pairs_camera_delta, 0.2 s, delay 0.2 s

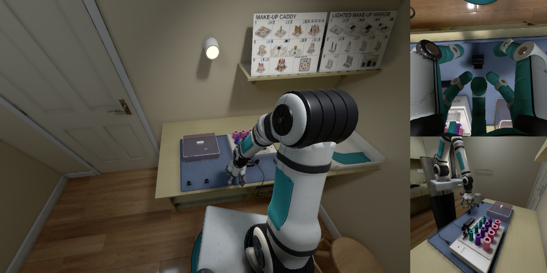R 175 236 838, 0 62 78, -65 -60 48, 44, tips 0 -49 147, 47 -15 147, 13 17 147, 12 -17 99, -18 -6 147. Base. Camera 868, 0 -65 -76

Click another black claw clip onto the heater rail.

position x=+0 y=+2 z=+3 rotation rx=+0.0 ry=-0.4 rz=-0.4 grip=+1 thumb thumb_x=+0 thumb_y=+0 thumb_z=+0 index index_x=+0 index_y=+0 index_z=+0 middle middle_x=+0 middle_y=+0 middle_z=+0 ring ring_x=+0 ring_y=+0 ring_z=+0 little little_x=+0 little_y=+0 little_z=+0 | base forward=+0 left=+0 turn_left=+0.0
